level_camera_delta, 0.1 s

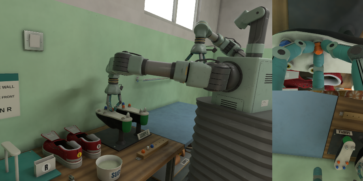R 372 40 1130, 0 100 0, -86 0 -51, 142, tips 0 -82 147, 71 41 147, -71 41 147. L -125 304 1067, 0 100 -1, 100 0 2, 11, tips 0 15 146, 10 -8 146, -12 -5 146. Base. Camera 483, 1 17 99, 100 -6 0

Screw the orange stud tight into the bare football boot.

R500500500500500500500 L502494500500493500497t500501500i500499500m499501500 B500500500
